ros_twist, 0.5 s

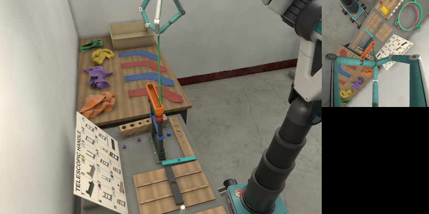R 556 -108 640, 10 3 -99, 95 30 10, 1, tips 0 -6 166, 7 4 167, -7 4 167. Base. Camera 610 594 951, -6 -76 -65, -100 10 -2

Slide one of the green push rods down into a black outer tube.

twist: {linear: {x: 0.000, y: 0.002, z: -0.001}, angular: {x: -0.01, y: -0.01, z: 0.00}}
gripper: {position: 0.000}
thumb: {thumb_x: 0.000, thumb_y: 0.000, thumb_z: 0.000}
index: {index_x: 0.000, index_y: 0.000, index_z: 0.000}
middle: {middle_x: 0.000, middle_y: 0.000, middle_z: 0.000}
cmd_vel: {linear: {x: 0.000, y: 0.000}, angular: {z: 0.000}}
